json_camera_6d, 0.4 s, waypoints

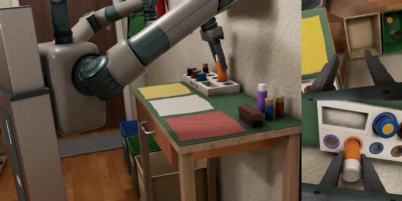R 294 -142 1493, 36 88 31, -22 -25 94, 37. L 15 -215 1731, 9 96 27, -22 -24 94, 60. Base. Camera 1176, -9 -96 -27
{"right": {"position": [0.294, -0.142, 1.493], "rotation": [-0.909, 0.404, -0.105, -0.218, -0.245, 0.945], "gripper": 0.037}, "left": {"position": [0.015, -0.215, 1.731], "rotation": [-0.972, 0.143, -0.187, -0.218, -0.245, 0.945], "gripper": 0.060}, "base": [0.000, 0.000, 0.000]}

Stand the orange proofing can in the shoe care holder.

{"right": {"position": [0.293, -0.139, 1.496], "rotation": [-0.908, 0.405, -0.106, -0.218, -0.241, 0.946], "gripper": 0.029}, "left": {"position": [0.015, -0.215, 1.732], "rotation": [-0.972, 0.143, -0.187, -0.218, -0.245, 0.945], "gripper": 0.060}, "base": [0.000, 0.000, 0.000]}
